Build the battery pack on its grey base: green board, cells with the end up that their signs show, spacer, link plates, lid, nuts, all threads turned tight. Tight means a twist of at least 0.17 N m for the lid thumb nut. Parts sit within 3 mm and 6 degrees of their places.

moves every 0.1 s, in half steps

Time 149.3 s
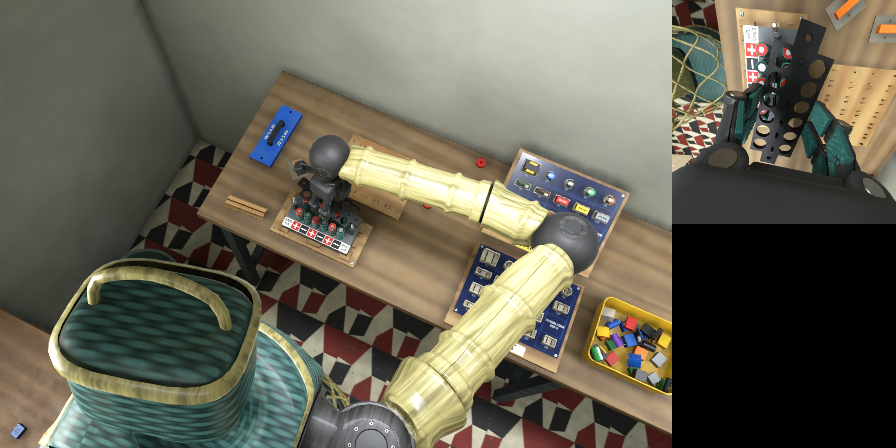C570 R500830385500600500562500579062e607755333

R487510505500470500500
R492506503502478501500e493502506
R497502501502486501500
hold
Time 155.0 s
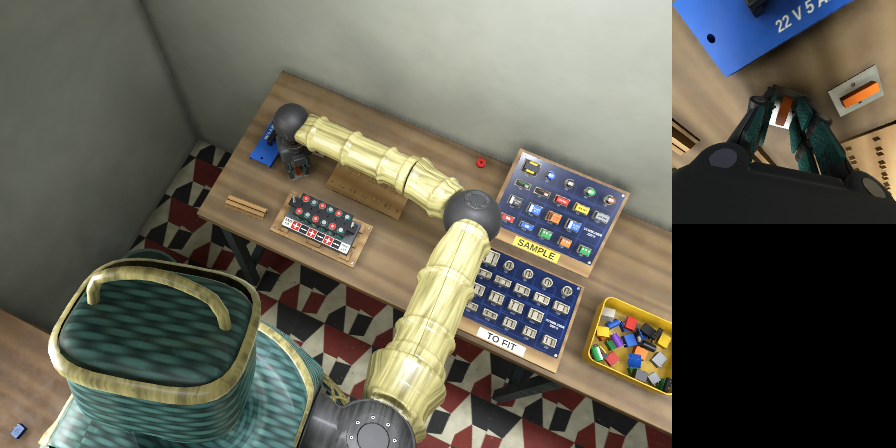C570 R478861423500600500595500532028e572777353

hold
R498498499500500500472
hold
R500500500
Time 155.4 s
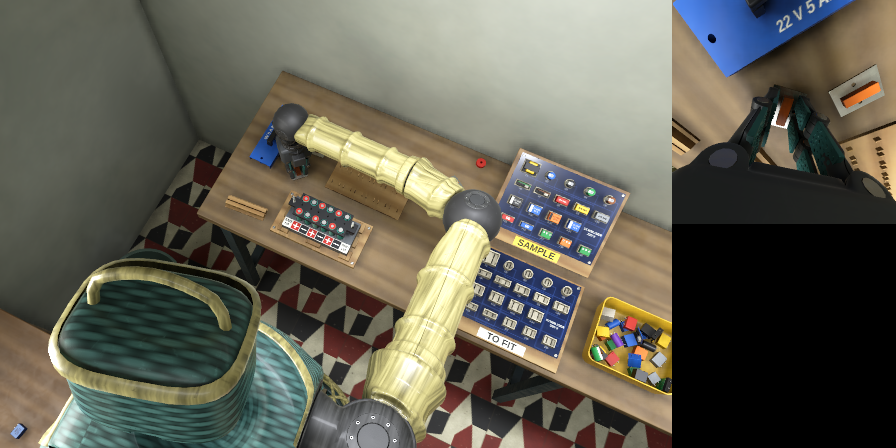C570 R477861423500600500595500532014e571777353

hold
hold
hold
R501490498500504500500
R499474497500510500500
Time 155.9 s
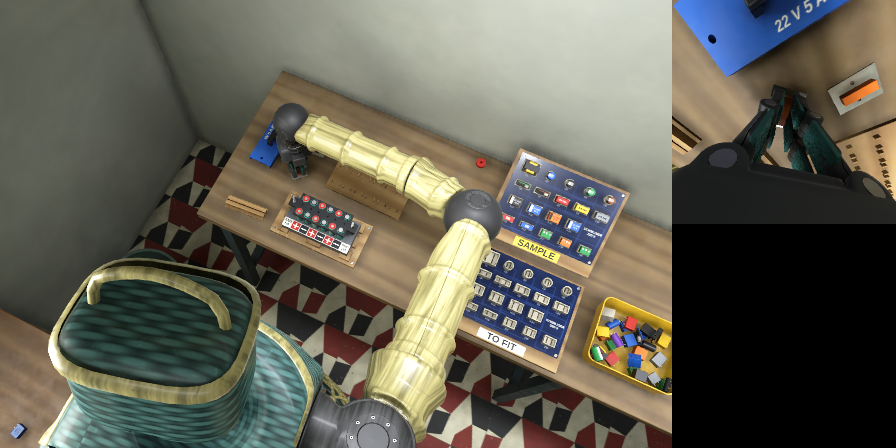C570 R478860423500600500596500529011e572776353

R502450486500518500500
R506428468500528500500
R511416452500534500500e543474484
R513412440500534500500e547476480
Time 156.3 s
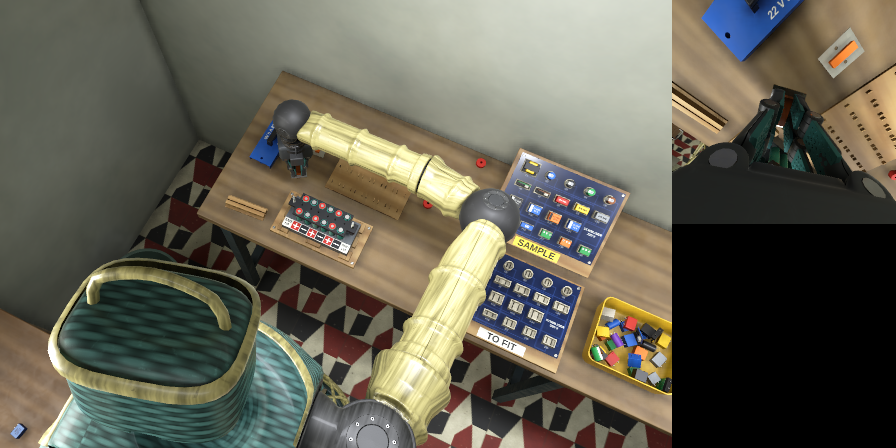C570 R479844415500600501600500509011e579771351

R514418432498532499500
R515424425498532499500
R517436422498534499500
R516450417498536499500
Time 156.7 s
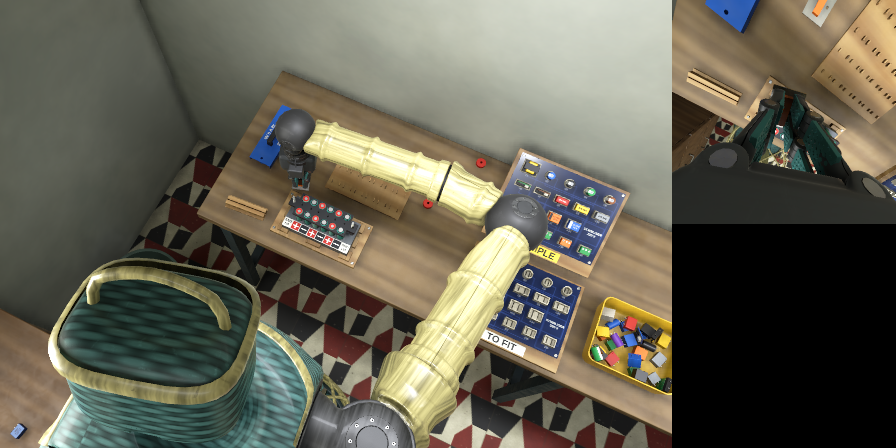C570 R483829399500600501599500484011e589765346

R515482425497536501500e537510469
R513520440497538501500e525530470
R508546460498532499500e514538475
R503550479498522499500e502534486
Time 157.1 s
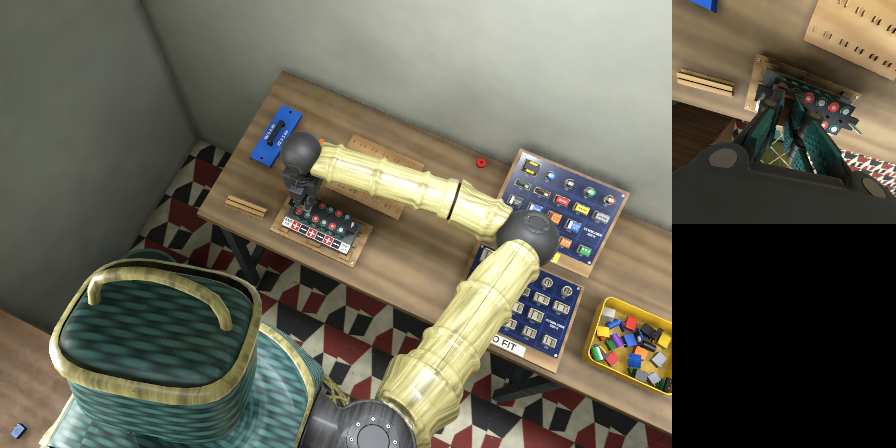C570 R485834388500600500592500460011e595769339

R499538493500512500500
hold
R500502500
hold
hold
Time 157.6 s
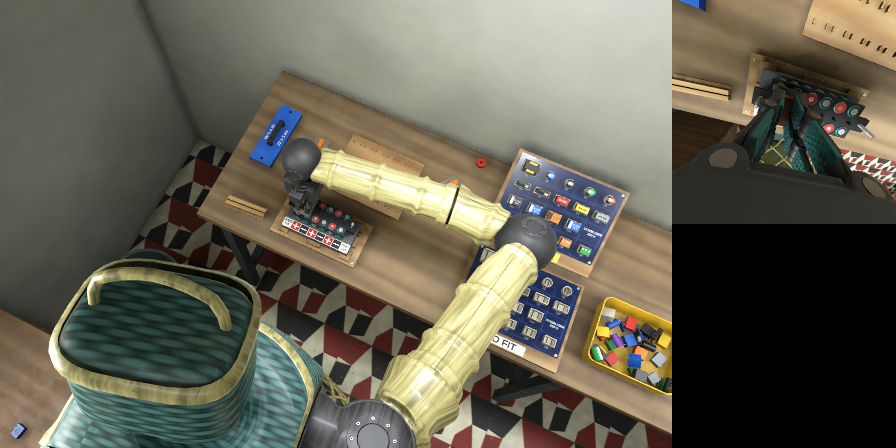C570 R485837388500600500590500457011e595772338

R501506498498500499500
R501510498
R498512499
R498510499
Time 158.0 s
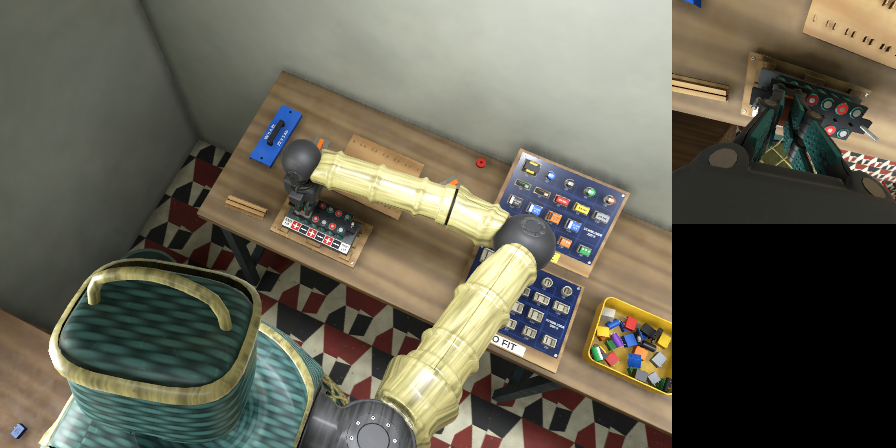C570 R485839387500600499590499457011e595773338

R500510500
R500510500
hold
R500504500
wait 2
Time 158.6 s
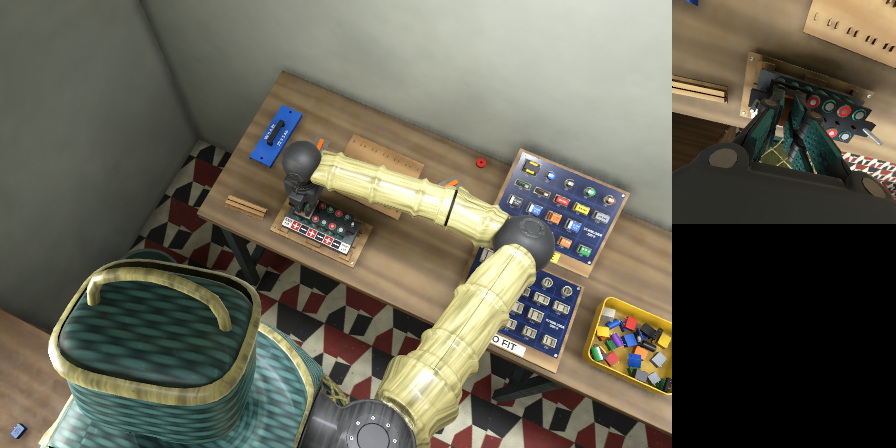C570 R485841387500600499590500457011e595774338

R498504499500500500510
R498504499500500500509
hold
R500500500
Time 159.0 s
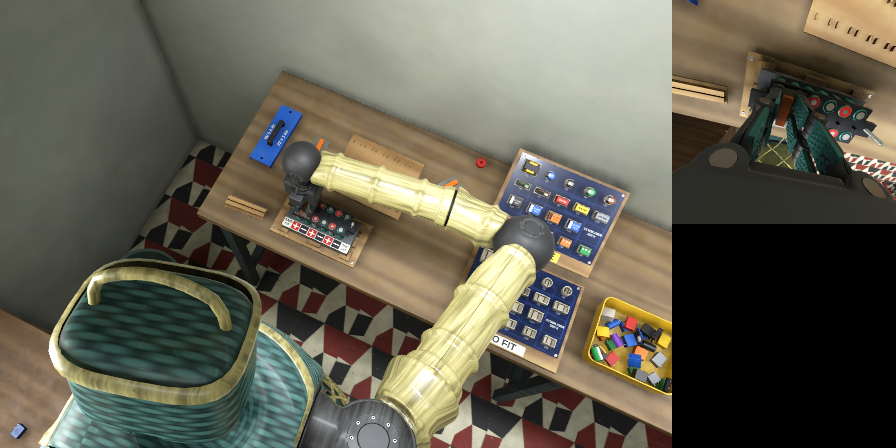C570 R485841387500600499590500457020e595774338

R499490502
R499470502
R502452519e500476509
R504448548e492474516
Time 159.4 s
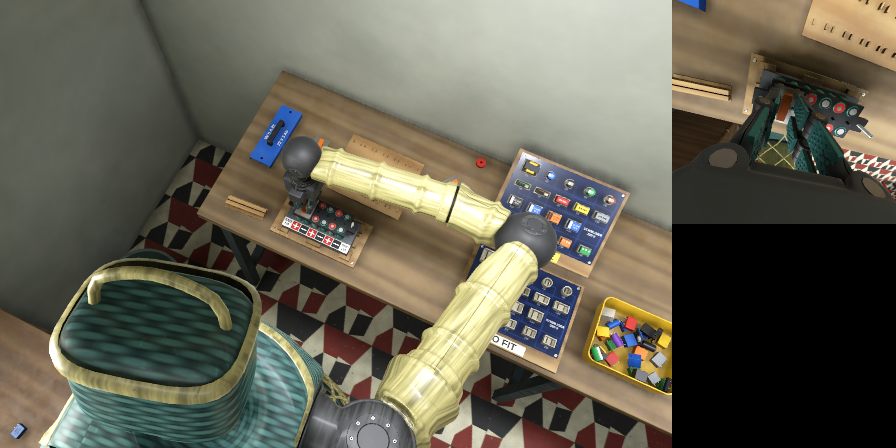C570 R486835389500600500590500457021e595771339

R507464576500498500514e483476523
R508492596500496500500e472486527
R512518603500494500500e468498525
R511532600e464506525
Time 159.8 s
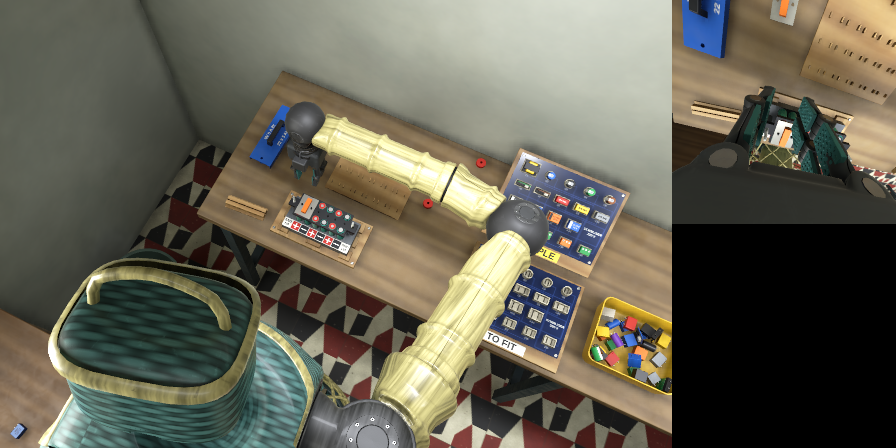C570 R487832405500600499591500459035e589768345

R512542598503496499500e460510525
R510548597503496499500e455514525
R510552593502496501500
R509556586503496499500
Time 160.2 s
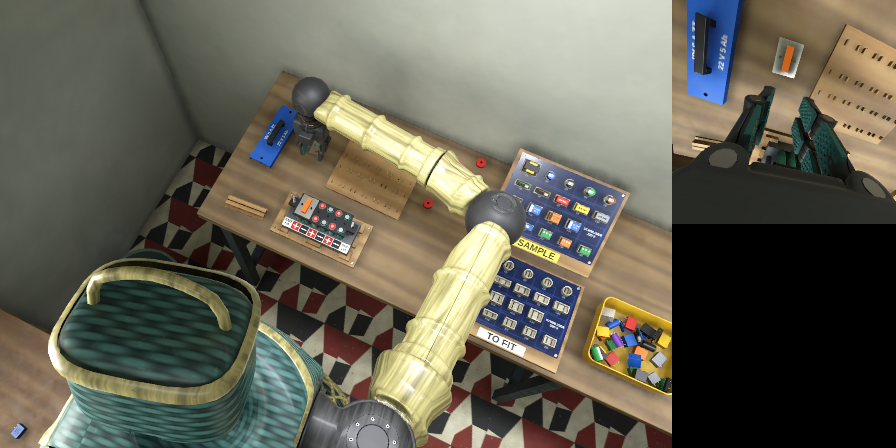C570 R490842429500600499592500462035e580770350

R508552572503496499500
R506544549
R503528526
R500514509
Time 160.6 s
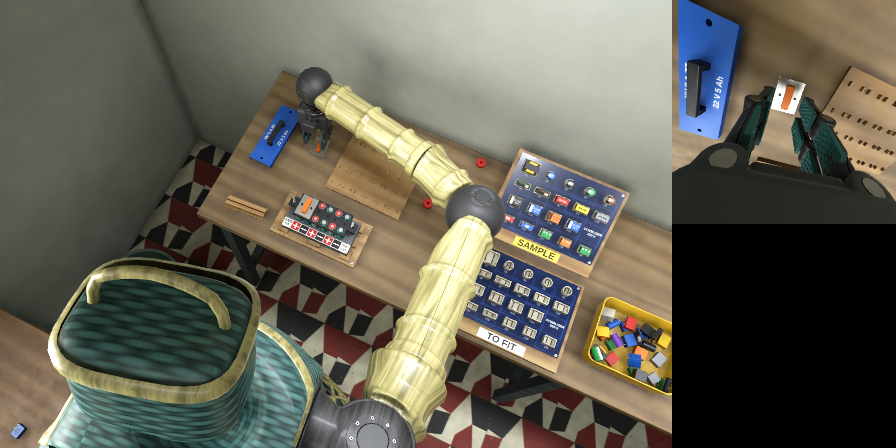C570 R491851440500600499593499464035e572773354

hold
hold
hold
R504514500
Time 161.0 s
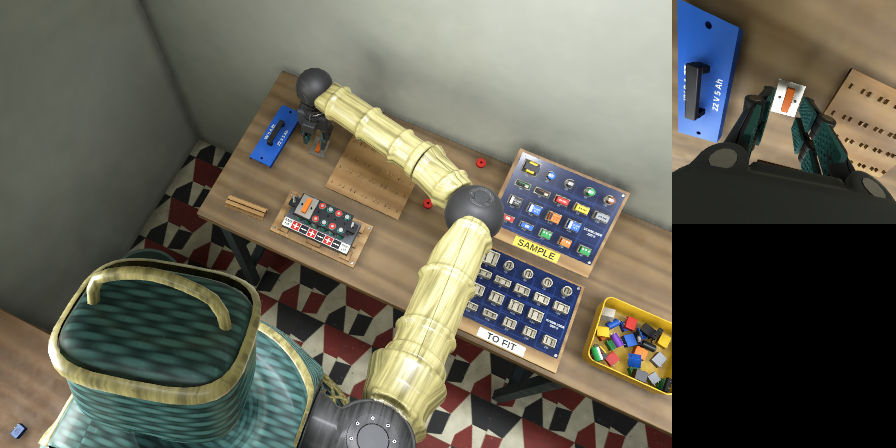C570 R491852441500600500593500464035e572773354

R509528500502500501494
R508534497
R505530498
R500528500e493520497
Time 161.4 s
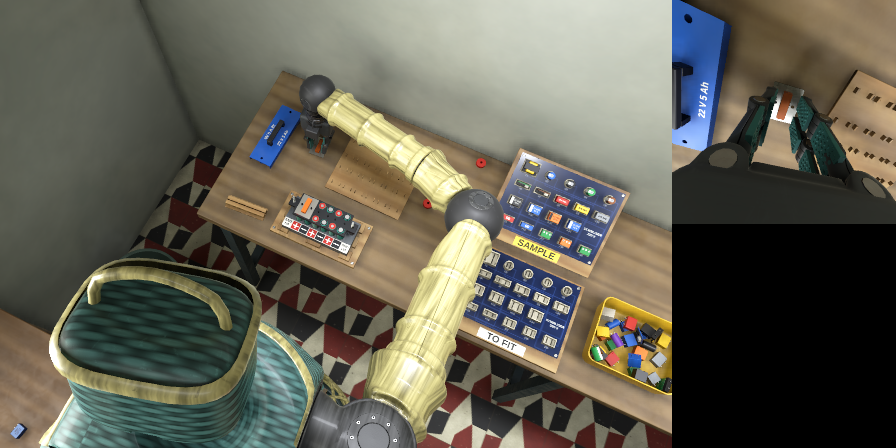C570 R493857440500600500593500464029e572776353

R497524501
R498514499
hold
hold
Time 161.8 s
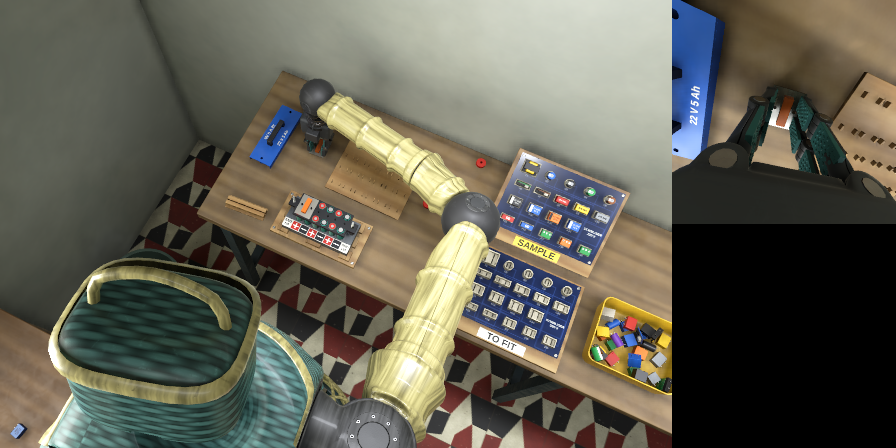C570 R492861441500600500593500464029e571779352

R500500500500500500472
R500500500
hold
hold
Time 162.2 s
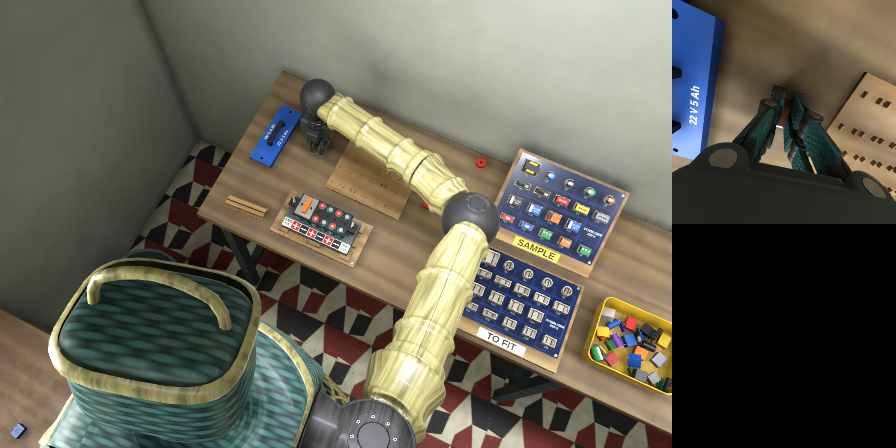C570 R492861441500600500593500464011e571779352

R501496498
R500476491
R500454480500502500500
R501438454
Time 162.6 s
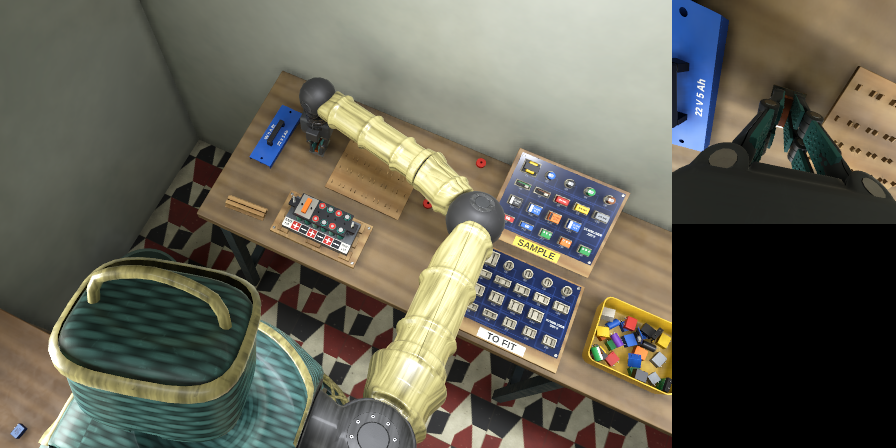C570 R493857439500600501593500463011e574776352

R503434427498504499500
R506438410e564480466
R504444405e561486464
R504450402497502501500e556486464
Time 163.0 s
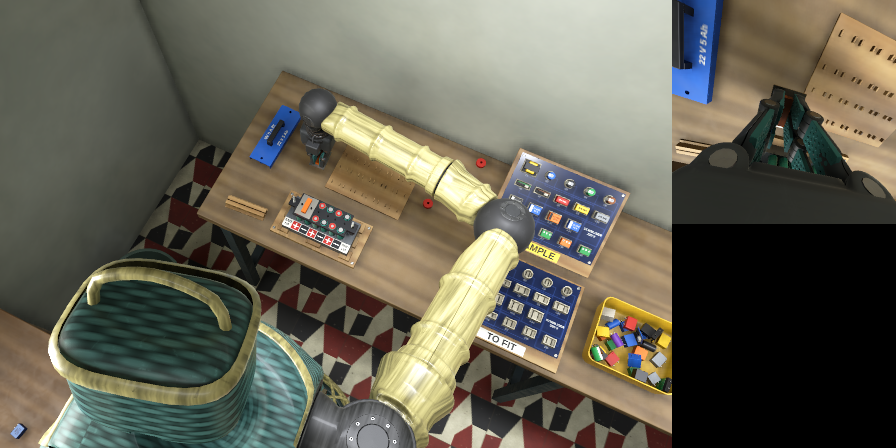C570 R494843421500600501592500461011e587771345

R504454401497504501500e554486464
R506458397e553488461
R505466394498502499500e549492461
R504478396498504499500e542498462
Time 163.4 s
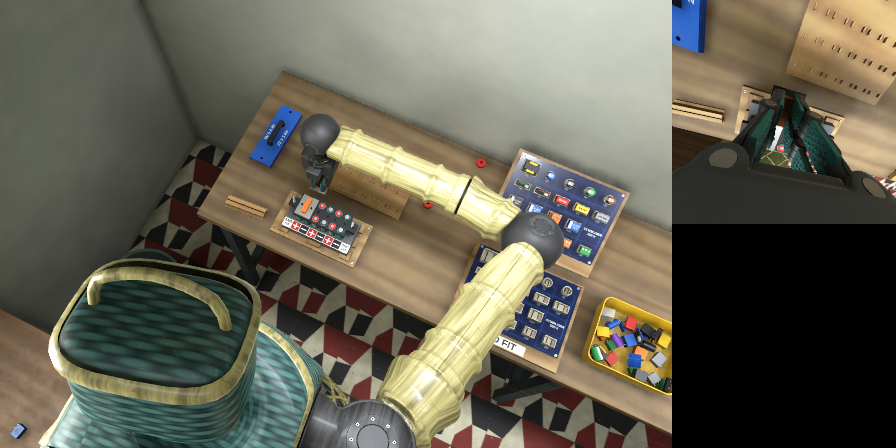C570 R495835399500600501591501459011e598769337

R503494400e537504464
R503512427497504501500e524512472
R502526459e510516483
R500522485e502512492
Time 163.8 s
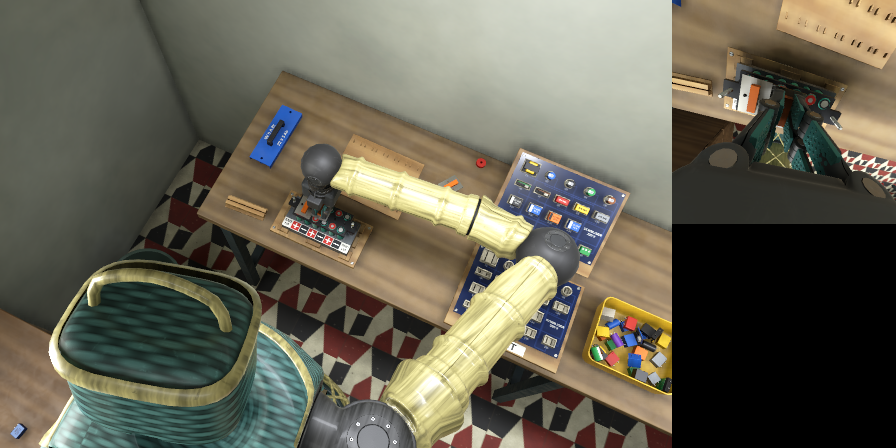C570 R496836383500600501590501457011e604771331

hold
R498500499
hold
hold
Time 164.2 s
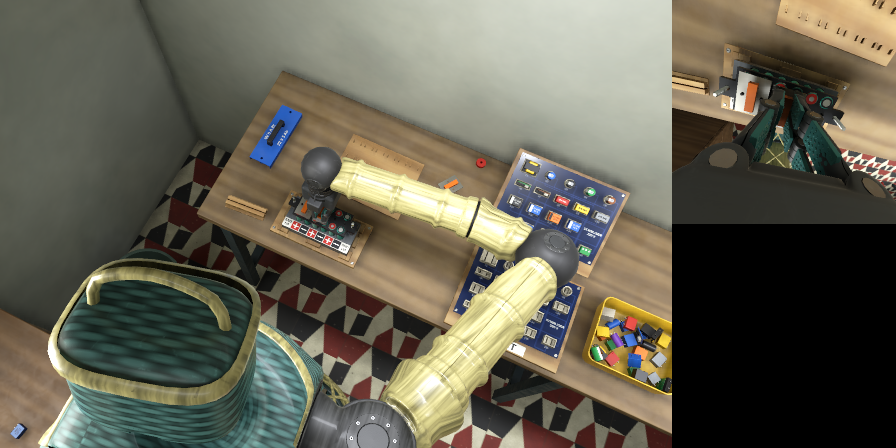C570 R496837382500600500590500457011e604771330

R500506500
R500510500
R500512500
R500510500
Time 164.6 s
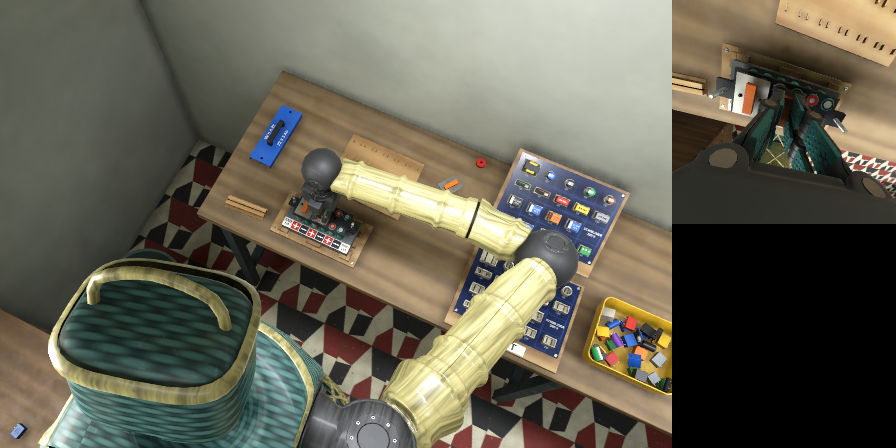C570 R496839382500600500590500457011e604772330

R500510500
R500510500
hold
R498502499
